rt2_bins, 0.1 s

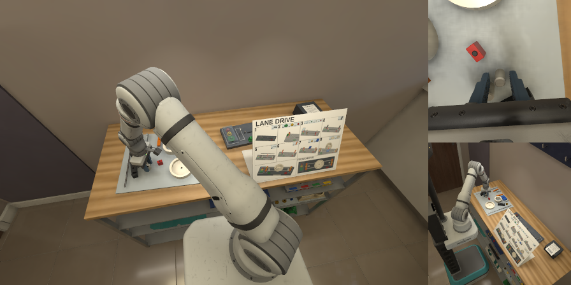R 478 384 34, 1 0 -100, -96 27 0, 33. Base. Head -9 52. Camera -2 139 763, 61 -9 -78, -15 -99 0

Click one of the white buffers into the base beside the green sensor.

0 128 128 128 128 128 128 237 128 128 128 128 128
